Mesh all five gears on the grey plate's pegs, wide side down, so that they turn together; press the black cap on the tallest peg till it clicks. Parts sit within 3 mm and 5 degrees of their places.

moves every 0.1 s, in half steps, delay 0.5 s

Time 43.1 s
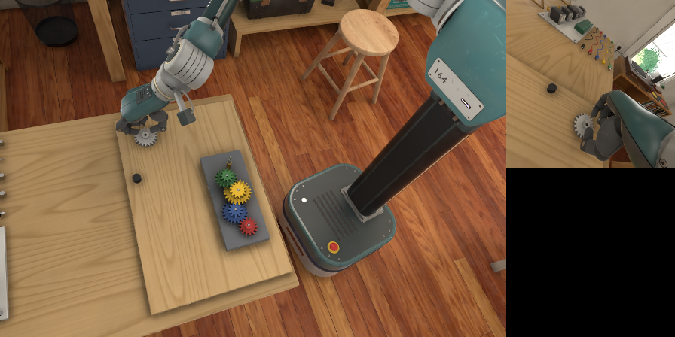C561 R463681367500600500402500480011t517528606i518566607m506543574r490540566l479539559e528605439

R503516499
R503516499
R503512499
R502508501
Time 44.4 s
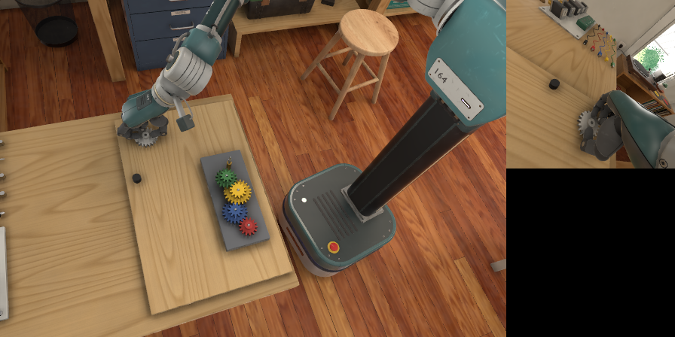C561 R463686366500600500402500480011t517528606i518565607m506543574r490540566l479539559e528607438

Rt501503499i500499499m500500499r500500499l500500499
Rt501506497i501496497m500500497r500500497l501500497
Rt501506497i501495497
Rt500506497i501493497m500500497r500500497l501501497
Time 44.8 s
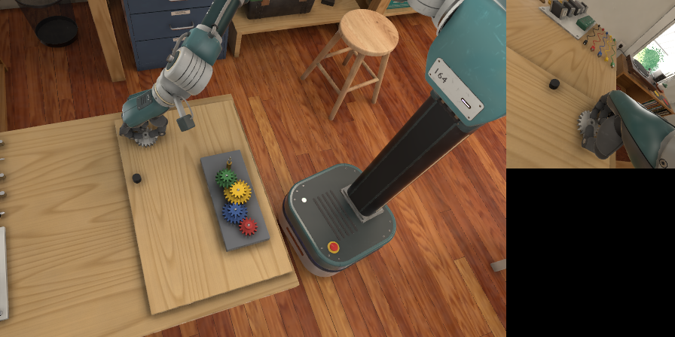C561 R463686366500600500402500480004t517532606i518560607m507543574r490540566l479539559e528607438

Rt500506498m500500497r500500497
Rm500500497l500500498
Rm500500497r500500497l500500498
hold
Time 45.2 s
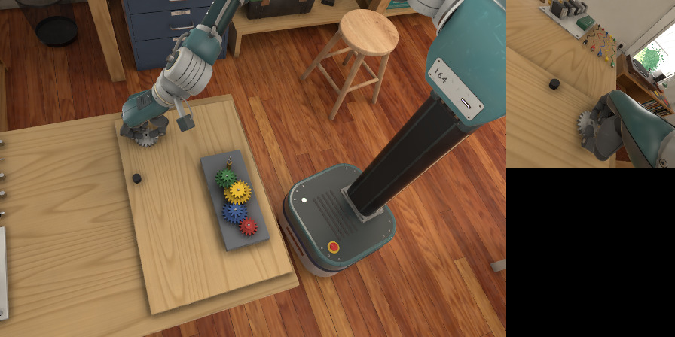C561 R463686367500600500402500480004t518532606i518559607m507543573r490540565l479539558e528607438

Rm500500497r500501497l500501498
R503492499
R504482499m500500497r500501498l500501498
R509464497
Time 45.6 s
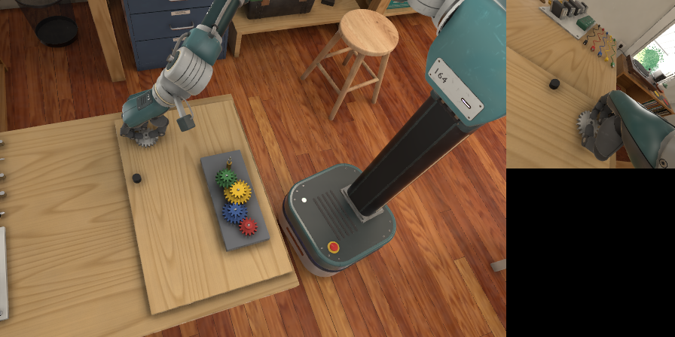C561 R464686366500600500402500480003t518533606i518559607m507543569r490540561l479540555e528607438

R519450493500498500500
R538440485m500501499r500501499l500501499e503466509
R555438477
R572446472500498500500
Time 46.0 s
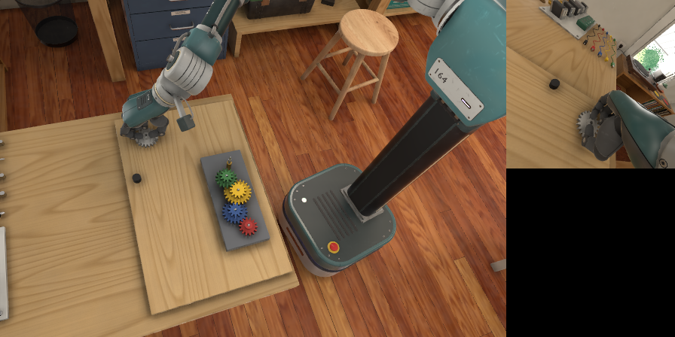C561 R464686366500600500402500480003t518533606i518559608m507543565r490541558l478541553e528607438

R583458469
R588468467502498501500
R589476463e498482487
R591482463500498500500
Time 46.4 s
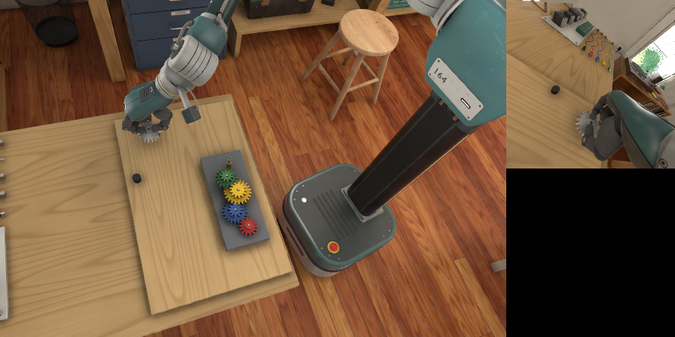C561 R467676365500600500402500479003t518533606i518559608m507544563r490542557l478541551e528602441

R590488465
R581494469501498498500
R567500473
R553504479500498500500
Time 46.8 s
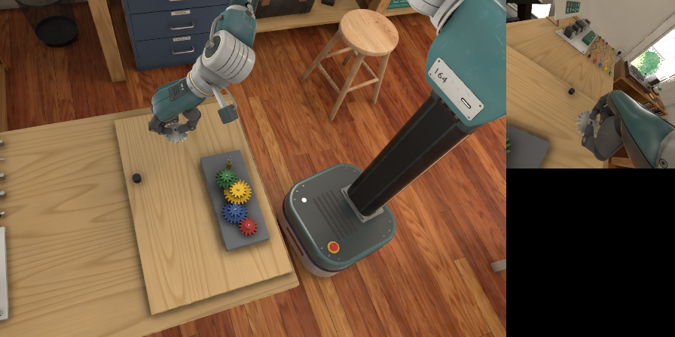C561 R484667359500600500402500478003t518533606i518559608m507544563r490542556l478542551e529598442

R541506483500498500500e496498480
R526508491
R514510496501498498500
R506508500
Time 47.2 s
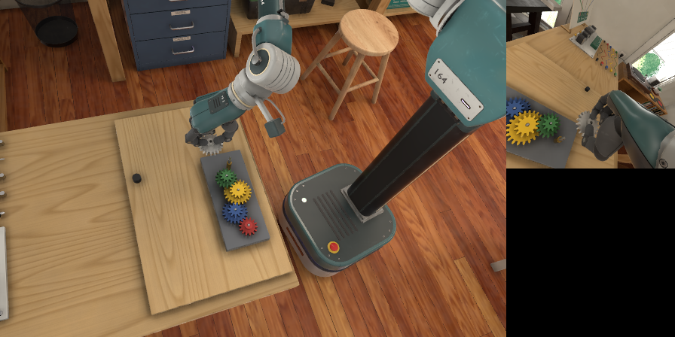C561 R502664351499600500403499477003t518533606i518559608m507544563r490542556l478542551e528596438

hold
hold
hold
R503500499499494502500
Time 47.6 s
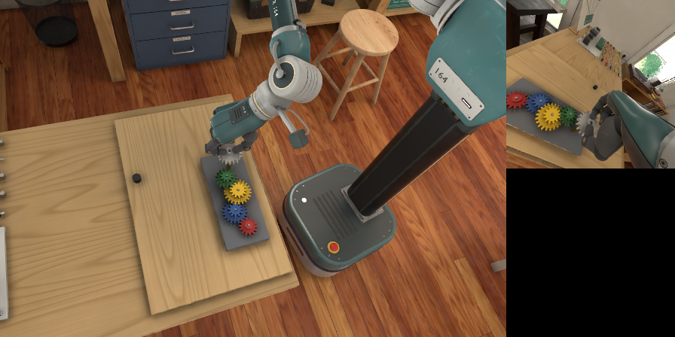C561 R511665347499600500403500476003t518533606i518559608m507544563r490542556l478542551e527596433

R501504498499486504500
R503508499499486504500
R503510499499492502500t499505498i502492496m500501500r500501500
R503510499
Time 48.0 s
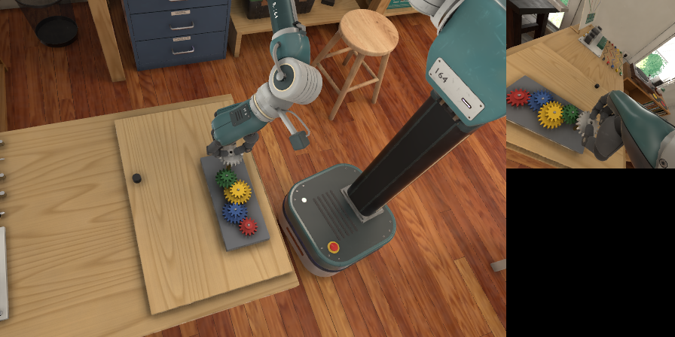C561 R511667347500600500403500475003t518533606i518559608m507544563r490542556l478542551e527596433

R503508499
R503508499
R503510499
R504510499
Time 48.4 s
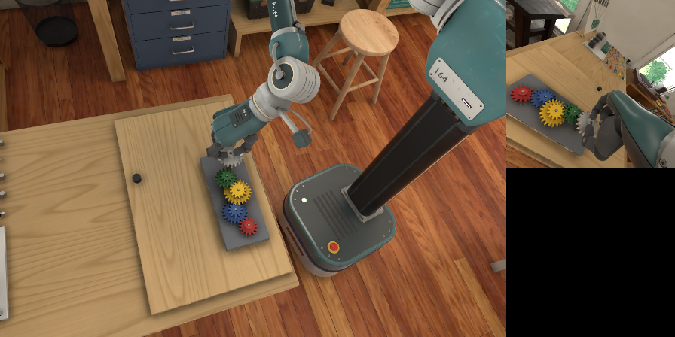C561 R511668347498600500405498468003t518533606i518559608m507544563r490542556l478542551e527597435

R504510501
R502514501
R503500499
R502498501
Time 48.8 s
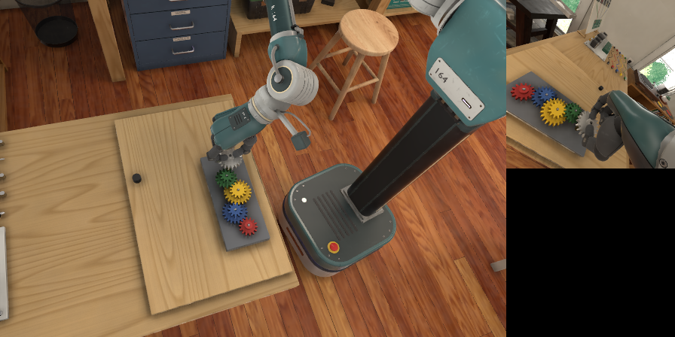C561 R511670347498600500406498467004t517533606i519559608m507545563r490543556l478542551e527598435

hold
hold
hold
hold
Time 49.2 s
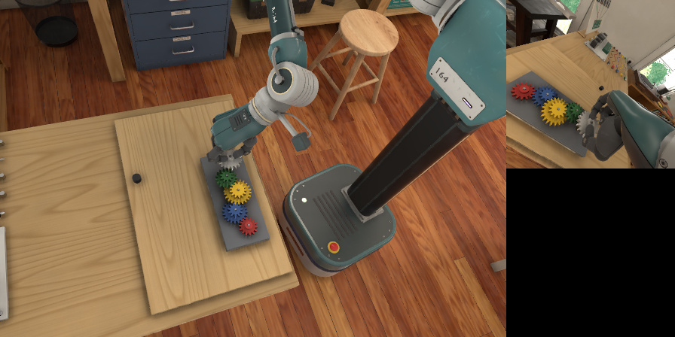C561 R511671347498600499406498467004t517533606i519559608m507545563r490543556l478542551e527599435

hold
R504498499497506501500
R504498501495510503500
R504500501497508503500
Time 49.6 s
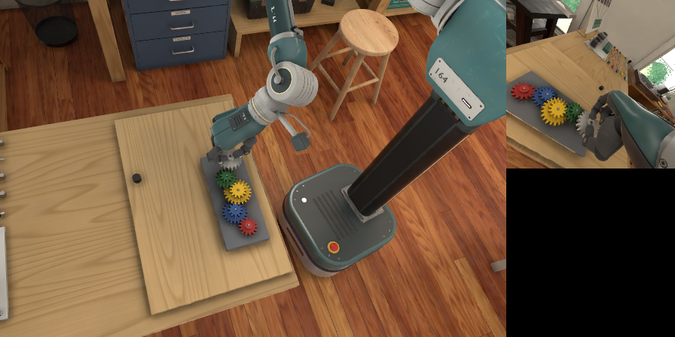C561 R511671347498600500406498467004t517533606i519559608m507545563r490543556l478542551e527599435

hold
R502502501
hold
hold
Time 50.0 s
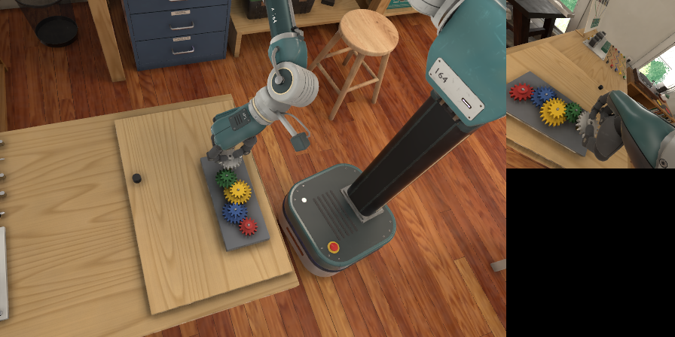C561 R511671347498600499405497470004t517533606i519559608m507545563r490543556l478542551e527599435

R503500499
hold
R504502499
R504504499
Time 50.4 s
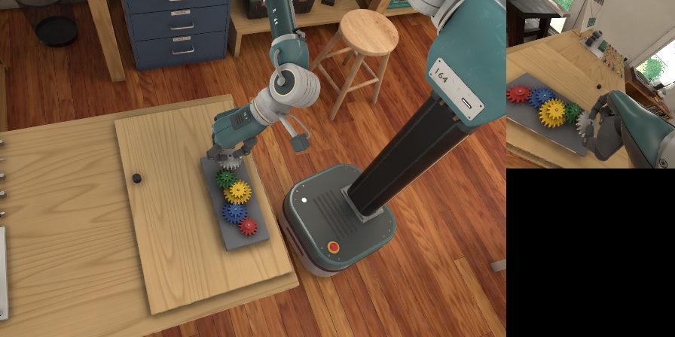C561 R511671348497600498404496472004t517533606i519559608m507545563r490543556l478542551e527600435

R503508499t501505498
R503510499
R502510501
R502510501
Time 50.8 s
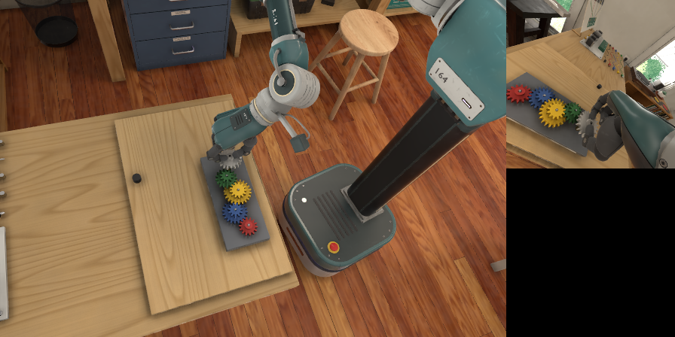C561 R511671348497600498404496472004t517533606i519559608m507545563r490543556l478542551e527600435

R502512501
R503512499
R503500499
hold
